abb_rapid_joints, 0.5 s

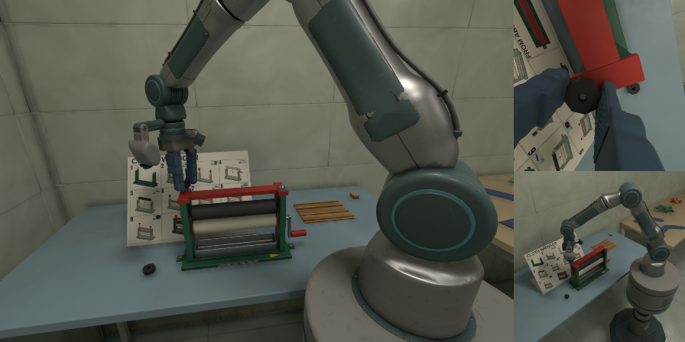R joints -62 27 98 0 55 -5, 295 484 233, 0 -1 -100, -92 40 0, 30. Torso joints 197. Base. Camera -294 220 481, 94 8 -33, 8 -100 -2
MoveAbsJ [-61.5,27.2,97.9,-0.3,55.2,-4.7], vmax, fine, tool0;
g_MoveTo 30.4;
Set_torso [197.1];
Set_base [0.0,0.0,0.0];

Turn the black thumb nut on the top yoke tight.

MoveAbsJ [-60.8,29.0,94.8,-0.3,56.1,62.4], vmax, fine, tool0;
g_MoveTo 22.6;
